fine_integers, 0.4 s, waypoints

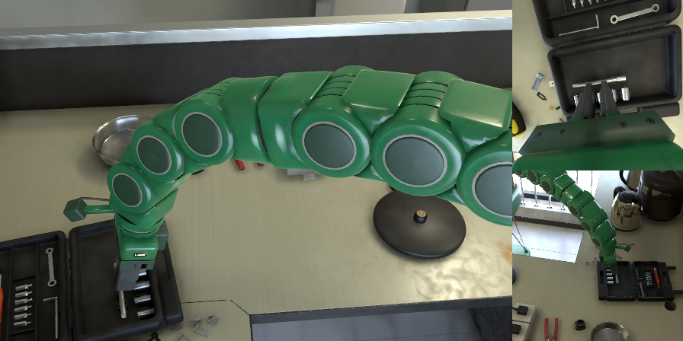R 411 796 47, -6 29 -96, 98 19 0, 15. Camera -129 637 759, 73 -6 -68, -8 -100 0
41085,79596,4694,-18384,-22403,-2800,1502

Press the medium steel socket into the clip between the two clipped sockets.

41093,79647,2720,-18362,-22361,-2852,1502
